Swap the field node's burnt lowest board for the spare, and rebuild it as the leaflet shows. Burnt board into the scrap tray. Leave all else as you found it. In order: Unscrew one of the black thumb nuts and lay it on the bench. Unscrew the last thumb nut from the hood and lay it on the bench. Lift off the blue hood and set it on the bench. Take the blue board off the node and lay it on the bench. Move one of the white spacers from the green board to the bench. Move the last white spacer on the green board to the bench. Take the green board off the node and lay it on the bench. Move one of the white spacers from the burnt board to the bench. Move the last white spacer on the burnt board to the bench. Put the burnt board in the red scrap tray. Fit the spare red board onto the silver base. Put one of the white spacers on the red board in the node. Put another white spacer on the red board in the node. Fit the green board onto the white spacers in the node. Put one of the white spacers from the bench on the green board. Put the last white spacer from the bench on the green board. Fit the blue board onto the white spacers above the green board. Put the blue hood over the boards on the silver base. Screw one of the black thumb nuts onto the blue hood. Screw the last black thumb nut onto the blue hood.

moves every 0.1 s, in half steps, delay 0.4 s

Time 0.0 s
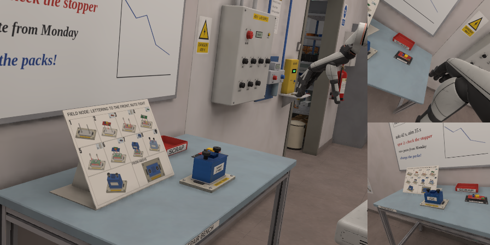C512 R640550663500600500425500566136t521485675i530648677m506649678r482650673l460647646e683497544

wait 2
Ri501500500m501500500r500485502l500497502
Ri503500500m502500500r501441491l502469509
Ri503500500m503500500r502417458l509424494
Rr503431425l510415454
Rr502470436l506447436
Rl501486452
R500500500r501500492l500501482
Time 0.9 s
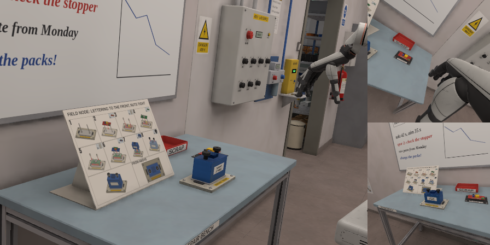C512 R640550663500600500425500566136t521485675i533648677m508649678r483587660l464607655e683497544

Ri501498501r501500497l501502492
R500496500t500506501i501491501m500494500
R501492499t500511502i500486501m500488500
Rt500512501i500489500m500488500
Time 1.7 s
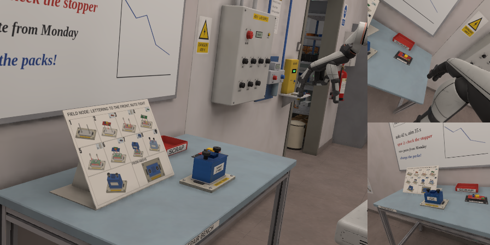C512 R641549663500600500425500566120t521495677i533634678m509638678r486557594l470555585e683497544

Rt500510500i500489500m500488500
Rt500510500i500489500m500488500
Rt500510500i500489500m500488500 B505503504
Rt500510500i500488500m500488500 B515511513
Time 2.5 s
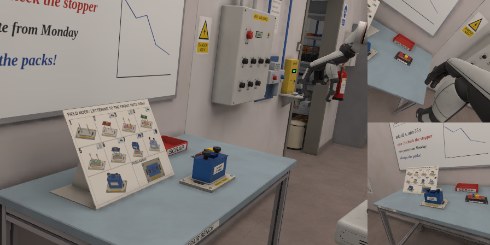C512 R636548663499600500424499565064t521521677i534606678m509607678r486557594l470555585e680496544

Rt500500499i500498500m500499500r499500500 B539529534
Rt500502500m500499500 B530522527
Rt501517497i499493498m500493498r500501498l501500498 B519514517
Rt500499500i500501500m501500500r500500499l501500499
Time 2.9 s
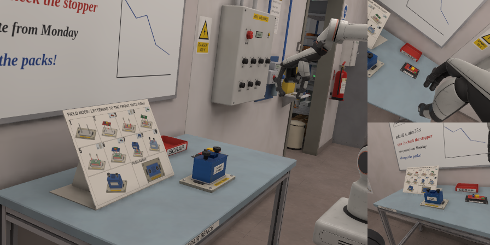C512 R601549657500600499417500556043t521533677i534597678m509599678r486557594l470555585e658496544

Rt500498500m500501500r500500501l500500501
Rt499493502m500503501
Rl500500501
hold
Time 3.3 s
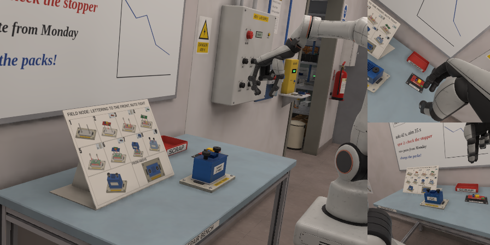C512 R583549653501600500414501552030t522542675i533592677m509594677r486557592l470555583e647497543

hold
hold
R500500500
R500510500e500510500
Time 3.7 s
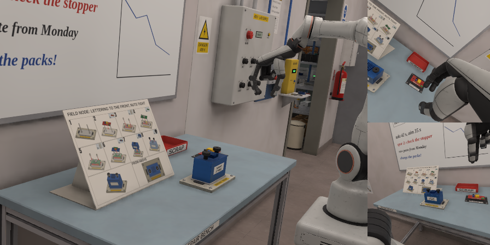C512 R584549653500600500415500552041t521535677i534597678m509597678r486557594l469555585e647496543

R502524499e500524500
R502536499e500536500
R500546500e500540500
R500550500e500540500
R500546500e500540500
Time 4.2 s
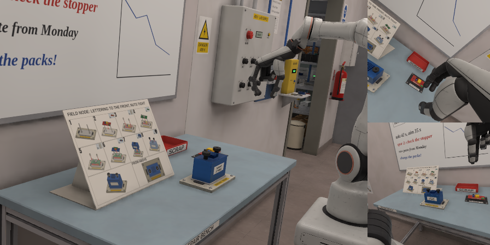C512 R585551653500600500415500552041t521535677i534597678m509597678r486557594l469555585e647499543

R500538500e500540500
R502538499e500542500
R502540499e500542500
R500540500e500542500
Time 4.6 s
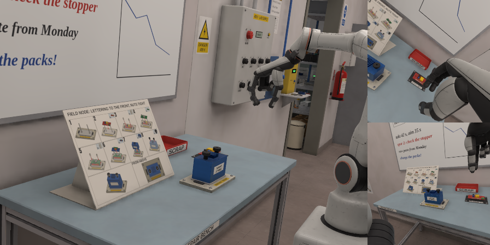C512 R585562653500600499415500552041t521535677i534597678m509597678r486557594l469555585e647508543

R500540500e500542500
R500540500e500542500
R502538499e500542500
R500526500e500542500
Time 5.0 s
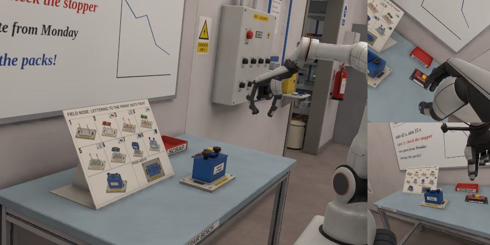C512 R585571653500600500415500552041t521535677i534597678m509597678r486557594l469555585e647517543

R500510500
hold
hold
hold
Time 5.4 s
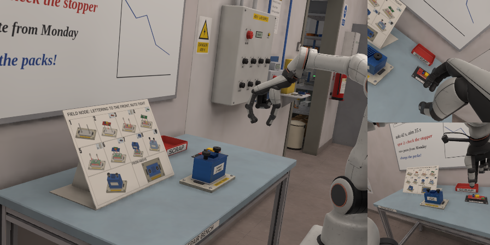C512 R585578653500600500415500552041t521535677i534597678m509597678r486557594l469555585e647526543

hold
R481502484500508500500
R463502467500516500500
R443502449502524499500
R430504441503530501500
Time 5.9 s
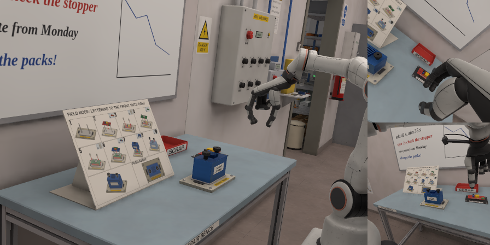C512 R585579653500600500415500552041t521535677i534597678m509597678r486557594l469555585e647527543

R426504439501530502500
R425504437501530502500
R426504439501532502500
R424504436501532502500
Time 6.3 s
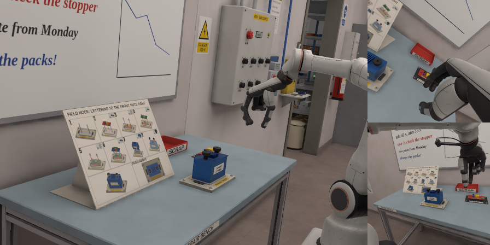C512 R575580645500600499423501564041t521535677i534597678m509597678r486557594l469555585e653528538

R425506437498532501500
R426508439498534501500
R434514446498532501500
R444518454498526501500
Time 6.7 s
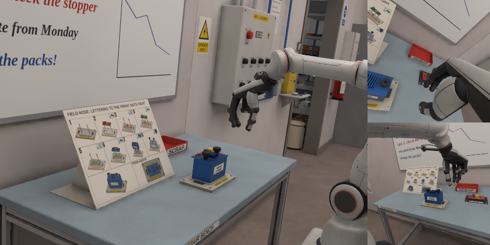C512 R559581632500600501441500581041t521535677i534597678m509597678r486557594l469555585e660528541

R458526468498516501500
R474532479
R490524490497500499500
R498510497
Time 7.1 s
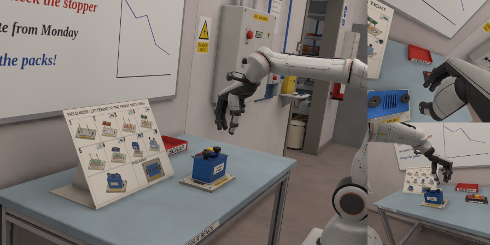C512 R544583619500600501463499593041t521535677i534597678m509597678r486557594l469555585e654527549

hold
hold
hold
hold
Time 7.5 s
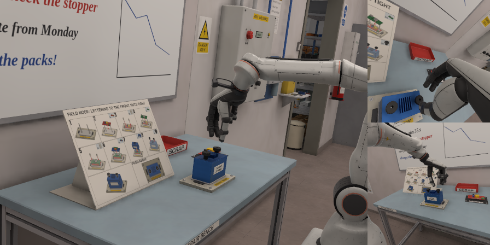C512 R539588615501600500468500595041t521535677i534597678m509597678r486557594l469555585e651526551

R503498501
hold
R503498501
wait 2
R503522501
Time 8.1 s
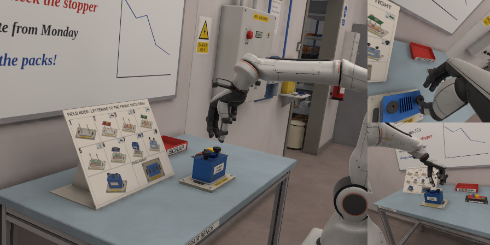C512 R539588615500600500468500595041t521535677i534597678m509597678r486557594l469555585e651526551

R504542499500502500500
R504548499
R504540499
R502522499501500502500
R502506499
hold
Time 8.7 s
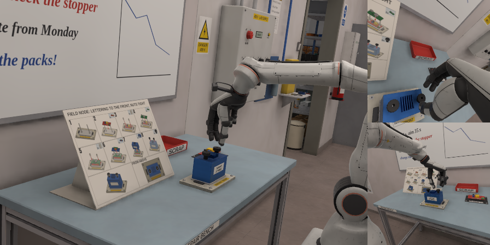C512 R539594615500600500468500595041t521535677i534597678m509597678r486557594l469555585e651526551

hold
Rt500504500i500497500m500498501
Rt500507500i500494500m500496501
Rm500495500
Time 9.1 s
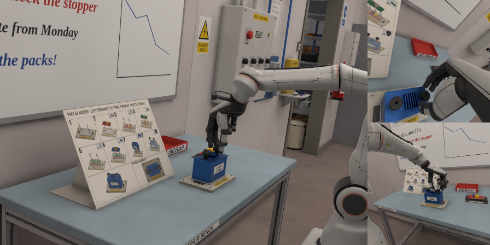C512 R539598615500600500468500595041t521535677i534597678m509597678r486557594l469555585e652526551

Rt500506500i500494500m500494500
Rt500505500i500494500m500494500
Rt500500499i500494500m500494500
Rt500499499i500494499m500494499
Ri500499499m500494499
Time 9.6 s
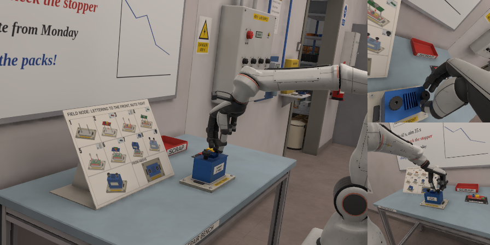C512 R539598615500600500468500595030t521541677i534592678m509593678r486557594l469555585e652526551

Rm500495500
Rt501505499i499497499m500499499r500500499
Rt501512498i499493499m500497498r500500496l501501497
Rt501515497i499492499m500495497l501501496
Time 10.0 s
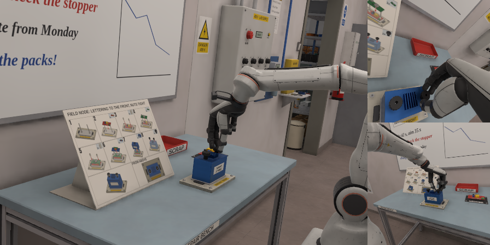C512 R539598615500600500468500595023t521541676i534586678m509585678r486557594l469555585e652526551

R503498501500496500500t501513497i499493498r500500496
R503500501500472500500t501513497i499492498m500493498r500500496l501501496
R502500499500446500500r500500496
R503500501500436500500t501515496i498491497m499493497r500501496l501501497
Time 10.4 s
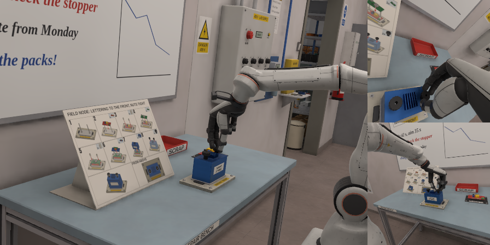C512 R539598615500600500468500595020t521543676i534585678m509585678r486557591l470556582e652526551

R503500501498442501500t501516495i498490496m499492496r500501496l500501497
R503500501498446501500t501518495i498489496m499491496r500501496l500501497
R503500501499450503500r500501496l500501497
R503498501499466503500l500501497
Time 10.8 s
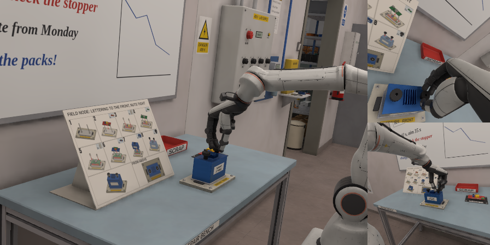C512 R539598615501600500439500579020t521544676i534585678m509584678r486557586l470557578e656527548

R503498501499486503500m500492497r499502498
hold
Rt501517495r499502498l500500499
Rt500511497i498492498m500495498
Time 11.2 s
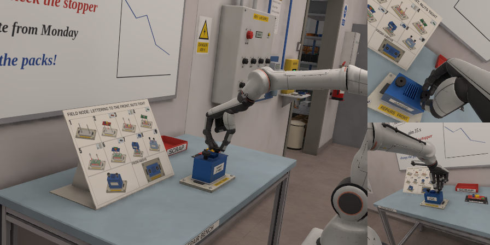C512 R539598615500600500415500553019t522544676i534585678m508584678r486558581l469559574e656527545

R501500502t500505499i499496499m500498499r500500499
R499500503t500499500i500500499m499500500r500499501l500500501
R495498503i500501500m500501500
R492498506t500499500i500502500m500502500
R490498507t500500499i500503500m500503500l501500500
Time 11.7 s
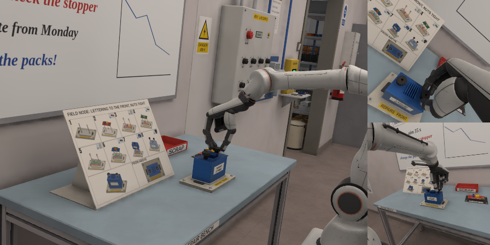C512 R539598615499600500415500553020t522543676i534586678m509584678r485560579l469559572e656527545

R488498508t500500499i500504500m500504500
R492500520t500496499i500510500m500511500r500499503l502497504
R496500539t500498499m500510500r500498509l501498504
R486500543l501498507
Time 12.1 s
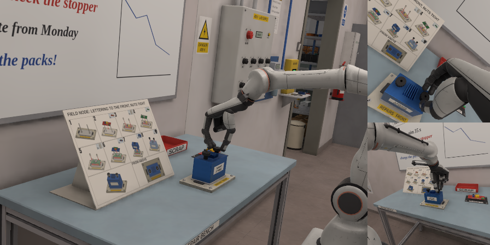C512 R538598615500600500415500553028t522537677i534588678m509586678r486559581l468559573e655527546

R471498535t499505499r500499504l500499505
R459498514t500507499r500500503l501499506
R454498490t503508499r500500503l501499504
R467498469r500500503
